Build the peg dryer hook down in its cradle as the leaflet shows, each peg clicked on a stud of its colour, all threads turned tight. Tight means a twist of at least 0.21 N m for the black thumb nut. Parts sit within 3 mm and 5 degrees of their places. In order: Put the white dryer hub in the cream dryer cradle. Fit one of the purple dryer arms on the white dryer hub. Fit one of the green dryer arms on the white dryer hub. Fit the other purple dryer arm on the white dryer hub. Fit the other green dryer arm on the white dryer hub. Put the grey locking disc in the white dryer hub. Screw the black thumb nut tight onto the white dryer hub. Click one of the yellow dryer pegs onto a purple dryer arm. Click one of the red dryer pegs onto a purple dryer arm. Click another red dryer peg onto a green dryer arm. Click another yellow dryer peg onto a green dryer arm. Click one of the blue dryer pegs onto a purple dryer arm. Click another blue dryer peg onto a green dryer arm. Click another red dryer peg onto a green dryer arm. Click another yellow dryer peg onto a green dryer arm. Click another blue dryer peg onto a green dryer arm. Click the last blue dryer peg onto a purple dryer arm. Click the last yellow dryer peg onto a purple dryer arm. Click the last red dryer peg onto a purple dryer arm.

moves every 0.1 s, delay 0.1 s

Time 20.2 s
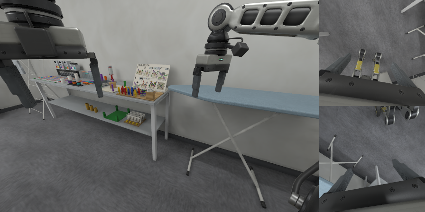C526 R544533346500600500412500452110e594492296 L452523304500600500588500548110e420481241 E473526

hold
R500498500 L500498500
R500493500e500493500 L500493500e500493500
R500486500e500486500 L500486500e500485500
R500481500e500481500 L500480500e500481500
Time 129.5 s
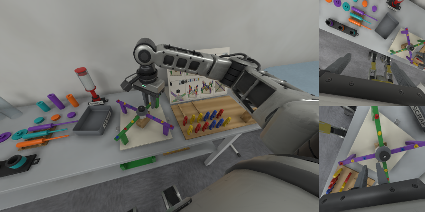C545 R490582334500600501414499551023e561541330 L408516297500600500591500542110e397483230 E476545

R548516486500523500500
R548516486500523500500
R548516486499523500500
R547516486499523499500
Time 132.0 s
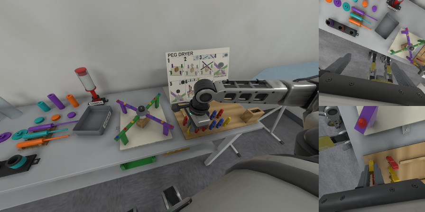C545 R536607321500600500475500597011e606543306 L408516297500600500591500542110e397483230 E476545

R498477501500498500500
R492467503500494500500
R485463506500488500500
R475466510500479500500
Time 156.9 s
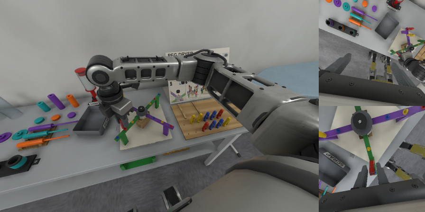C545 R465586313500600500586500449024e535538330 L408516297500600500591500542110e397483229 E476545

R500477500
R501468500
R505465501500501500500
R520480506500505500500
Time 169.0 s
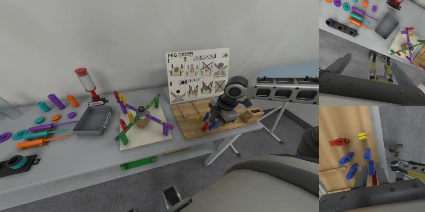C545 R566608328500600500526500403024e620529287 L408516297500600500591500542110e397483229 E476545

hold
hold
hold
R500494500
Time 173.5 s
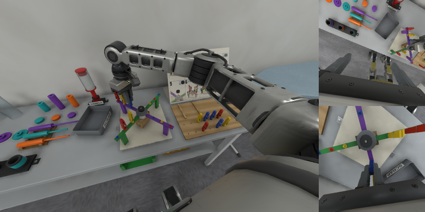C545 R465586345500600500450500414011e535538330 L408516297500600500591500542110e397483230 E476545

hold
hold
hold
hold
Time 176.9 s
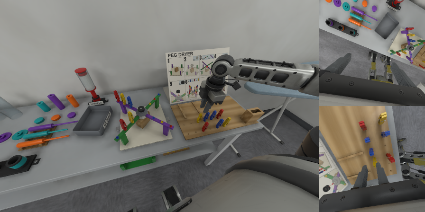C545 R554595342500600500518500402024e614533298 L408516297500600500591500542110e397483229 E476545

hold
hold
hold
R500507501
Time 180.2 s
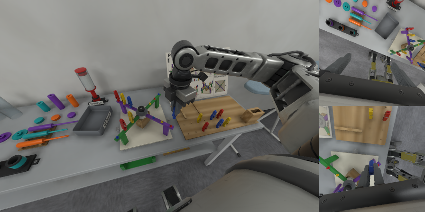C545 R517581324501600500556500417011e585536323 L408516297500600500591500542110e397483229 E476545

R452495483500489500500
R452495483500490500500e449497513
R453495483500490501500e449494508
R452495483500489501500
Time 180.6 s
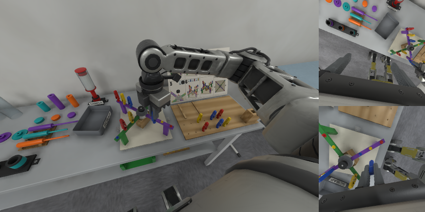C545 R493579315501600500570499429011e562537331 L408516297500600500591500542110e397483229 E476545

R452495483500489501500
R453495483500490500500
R455498484500490500500
R459503485500491501500
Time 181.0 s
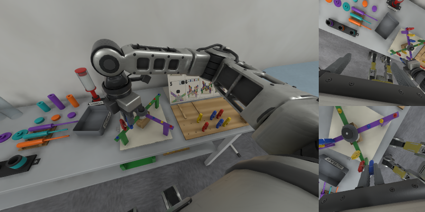C545 R472577307501600500581499441011e539535330 L408516297500600500591500542110e397483229 E476545

R474512491500494501500
R490520497
R498515500
hold
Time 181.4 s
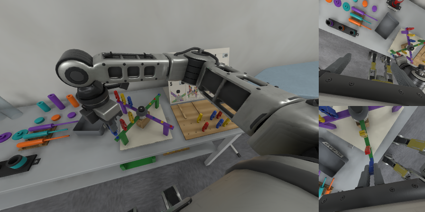C545 R460581303501600500586500449011e527537327 L408516297500600500591500542110e397483229 E476545

hold
hold
R501501500
R501503500
R501505500
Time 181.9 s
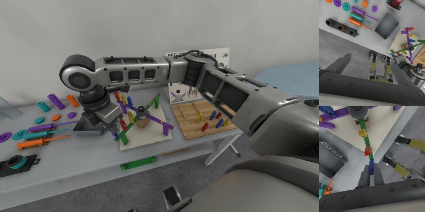C545 R460583303500600500586500449011e527538327 L408516297500600500591500542110e397483229 E476545

R500505500
R500507500
R500509500
R500513500
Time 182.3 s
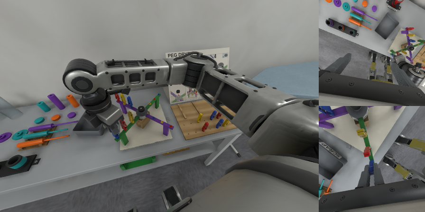C545 R460585303500600500586500449011e527539327 L408516297500600500591500542110e397483229 E476545

R500516500
R500513500
R500511500
R500505500
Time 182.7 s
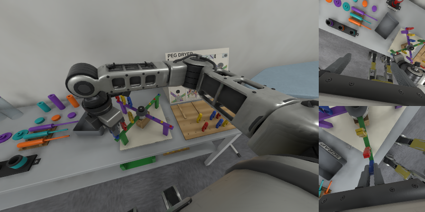C545 R460587303500600501586500449011e527540327 L408516297500600500591500542110e396483230 E476545

R500498500
R500497500
hold
hold
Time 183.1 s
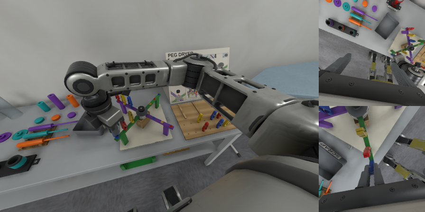C545 R460586303500600500586500449011e527539327 L408516297500600500591500542110e397483229 E476545

hold
R500500500
R500501500500500500513
hold
hold
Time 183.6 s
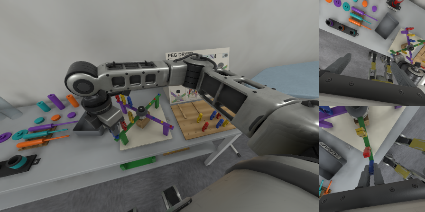C545 R460586303500600500586500449023e527540327 L408516297500600500591500542110e397483229 E476545

hold
R500498500
R500488500e500491501
R501475500e498482501
R502465500e499479501
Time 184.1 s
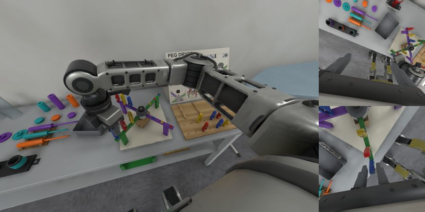C545 R460584303500600500586500449024e527538327 L408516297500600500591500542110e397483229 E476545

R506464501500502500500e505471502 Le500500500
R523481505500506500500e522478506
R541500509500509500500
R548510511499511500500
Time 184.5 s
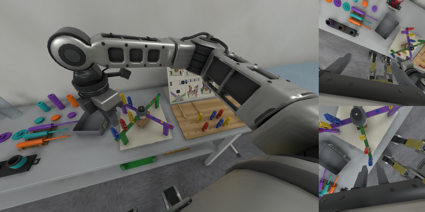C545 R465571304500600500584500445024e532527329 L408516297500600500591500542110e397483230 E476545

R549514511500512500500
R549515511500511499500
R549515510500511499500
R549515511500512500500
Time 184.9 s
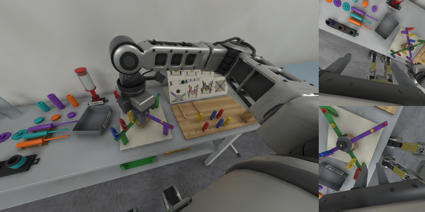C545 R486576309500600500573500432024e554531332 L408516297500600500591500542110e397483229 E476545

R548515511500512500500
R548515510500511499500e554504482
R549514510500511499500e553500477 Le499499500
R549515511500511500500
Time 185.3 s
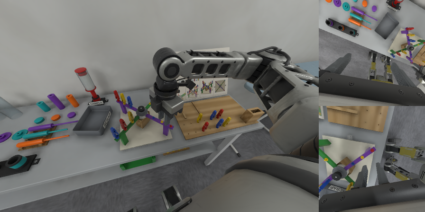C545 R505582314499600500561501421024e579535326 L408516297500600500591500542110e396482229 E476545

R549515511499511500500
R549513511500511499500
R548514510500512499500
R548515511500512500500
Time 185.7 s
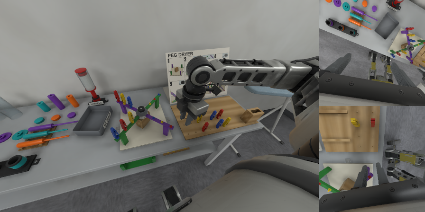C545 R530590319500600500545500411024e601535312 L408516297500600500591500542110e397483229 E476545

R548514511500511500500
R545513509500510499500
R538511508500509499500
R522506505
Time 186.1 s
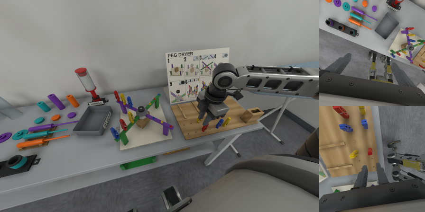C545 R548595324500600500531500405024e616532295 L408516297500600500591500542110e397483229 E476545

R507502502
hold
R499500500500501500500
hold
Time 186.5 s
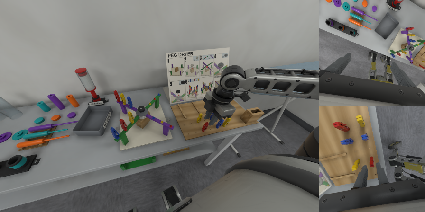C545 R556598325500600500525500403024e618531290 L408516297500600500591500542110e397483229 E476545

hold
hold
hold
R500507500
R500515501
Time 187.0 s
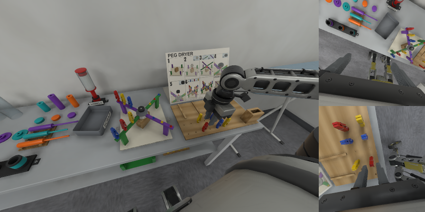C545 R556598325500600500524500403024e618531291 L408516297500600500591500542110e397483229 E476545

R500518501
R500518500
R500514499
R500510500
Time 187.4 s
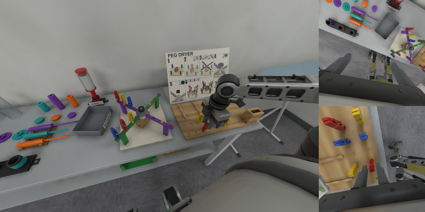C545 R556606325500600499524499403024e617532292 L408516297500600500591500542110e397483229 E476545

R500505500
R500502500
R500500500
R500500500500500500476
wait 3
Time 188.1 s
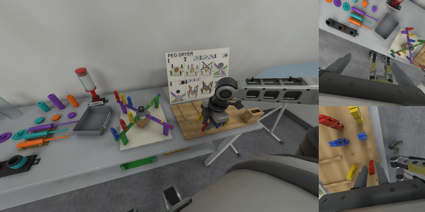C545 R556608326500600500524500403024e617532293 L408516297500600500591500542110e397483229 E476545

hold
hold
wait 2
R500498500
R499488500
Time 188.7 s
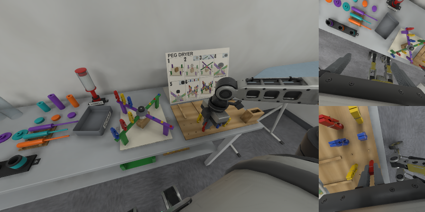C545 R556608326500600500524500403011e617532293 L408516297500600500591500542110e397483229 E476545

R498477501500499500500
R491469506500496500500
R481466511500493500500
R470472517500489500500
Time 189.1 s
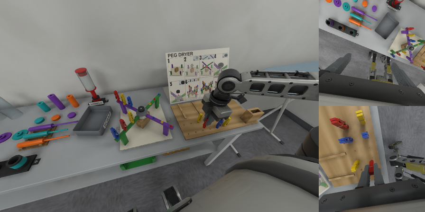C545 R554599327500600500527500404011e617532293 L408516297500600500591500542110e397483230 E476545

R462480522500486500500
R459485525500485500500
R458487525500484500500e463504539
R457488525501484500500e460500536
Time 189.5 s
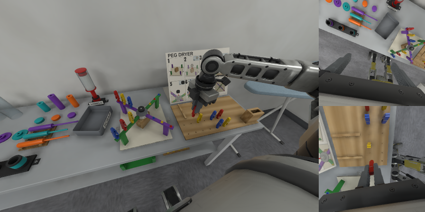C545 R541589334500600500543500410011e605535308 L408516297500600500591500542110e397483229 E476545

R457488525501484500500e459498532
R457487525500484500500
R458487525500485500500
R457487525501485501500
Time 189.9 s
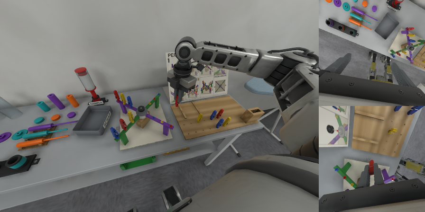C545 R519582346501600499566499425011e587534323 L408516297500600500591500542110e397483229 E476545

R458488525501484501500
R459490525501484500500
R462496522501486500500
R476509514500492501500
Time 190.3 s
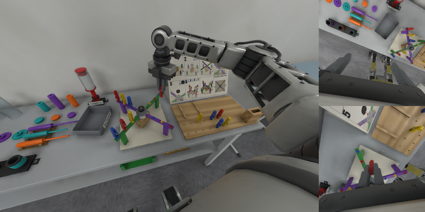C545 R500577357501600500582499443011e566533330 L408516297500600500591500542110e397483229 E476545

R491519506500497501500
R500515502
R500505500501500500500
R500500500
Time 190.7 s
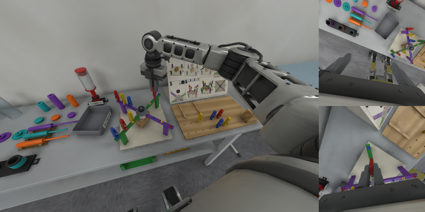C545 R494582361500600499586500450011e559535331 L408516297500600500591500542110e397483229 E476545

hold
hold
R500502501
R500504501
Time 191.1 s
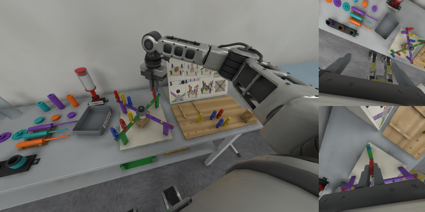C545 R494582361500600500586500450011e559535331 L408516297500600500591500542110e397483229 E476545

R500505500
R500505500
R500507500
R500510500
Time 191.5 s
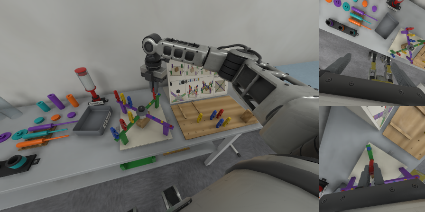C545 R493584361500600500586500450011e559536331 L408516297500600500591500542110e397483230 E476545

R500514500
R500517500
R500514500
R500513500
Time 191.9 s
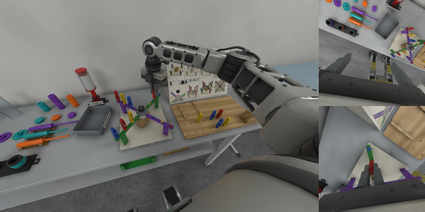C545 R493586361500600501586500450011e559537331 L408516297500600500591500542110e397483230 E476545

R500506500
R500500500
R500498500e501496500
Re501495500
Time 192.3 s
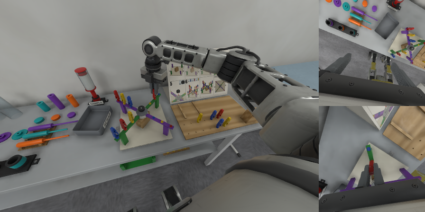C545 R493586361500600500586500450011e559537331 L408516297500600500591500542110e397483229 E476545

hold
hold
R500501500
R500501499500500500513
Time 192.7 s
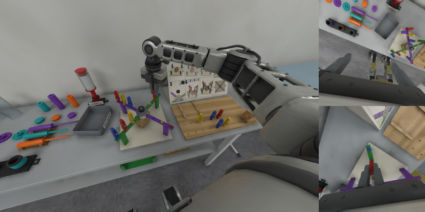C545 R493586361500600500586500450011e559536331 L408516297500600500591500542110e397483229 E476545

R500501499
hold
hold
R500498501
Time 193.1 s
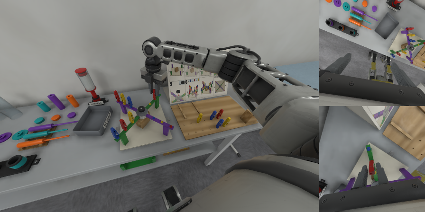C545 R493587361500600500586500450024e559536331 L408516297500600500591500542110e397483229 E476545

R500487501
R500474500
R502465498500501500500
R507464497500503500500
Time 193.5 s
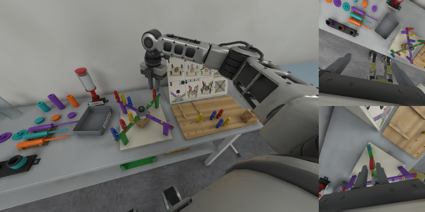C545 R494579361500600500586500449024e559534331 L408516297500600500591500542110e397483229 E476545

R523484491499509500500
R539508485499515500500
R545520483500517500500
R545522482500517500500
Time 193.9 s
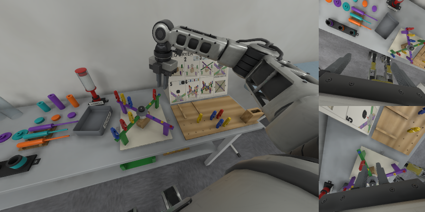C545 R503574357500600500579500439024e569532330 L408516297500600500591500542110e397483229 E476545

R545522482499517500500e545506480
R545522482499518500500e545503476
R545522482500518500500
R545522482500517499500
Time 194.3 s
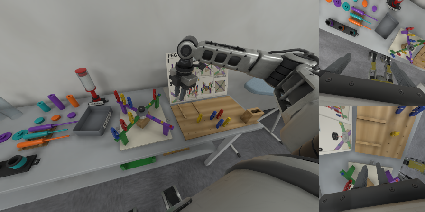C545 R526585349499600500557500418024e590535321 L408516297500600500591500542110e397483229 E476545

R545522482499517499500
R544521483499517500500
R539519485500515500500
R532515487500512500500
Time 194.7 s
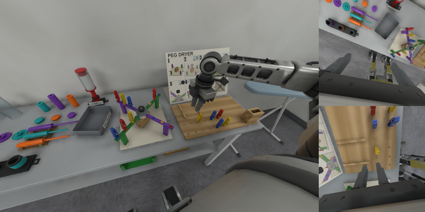C545 R544593342500600500536500407024e607535307 L408516297500600500591500542110e397483229 E476545

R518509493500507500500
R505503498
R500500500
hold
R500501500
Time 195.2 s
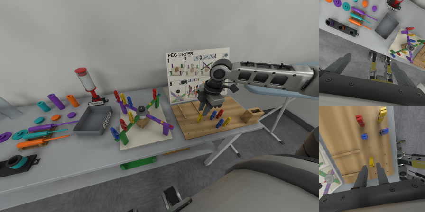C545 R552597339500600500525500403024e613534299 L408516297500600500591500542110e397483229 E476545

R500508501
R500515501500499500500
R500518501
R500517500
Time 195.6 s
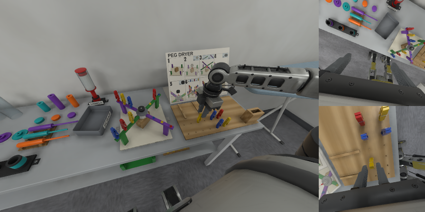C545 R552602339500600500526500403024e612535300 L408516297500600500591500542110e397483229 E476545

R500514500
R500510500
R500506500
hold
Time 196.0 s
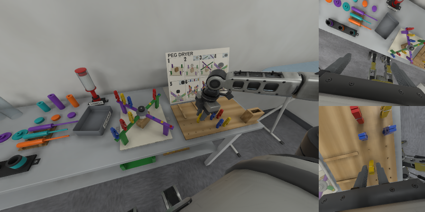C545 R553607339500600500526500403024e612536301 L408516297500600500591500542110e397483229 E476545

hold
R500499500500500500476
hold
hold
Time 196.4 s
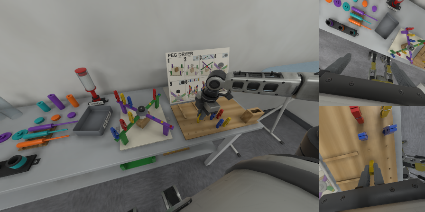C545 R552608339500600500526500403011e612536301 L408516297500600500591500542110e397483229 E476545

hold
R500498500
R499487500
R497475501500499500500
R487467502500495500500
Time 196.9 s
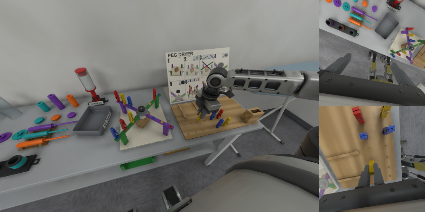C545 R552603339500600500526500403011e612535300 L408516297500600500591500542110e397483229 E476545

R475465505500491500500
R463471508499487499500
R454480510499484500500e468502535
R449484511500483500500e462500536
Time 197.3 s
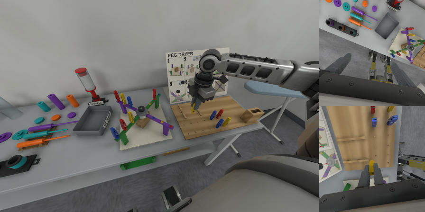C545 R542591341500600500538500408011e606536308 L408516297500600500591500542110e397483230 E476545

R449485511501482500500e459500533
R449486510500482500500e455500530
R449485511500482500500e454497526
R449485511501482501500
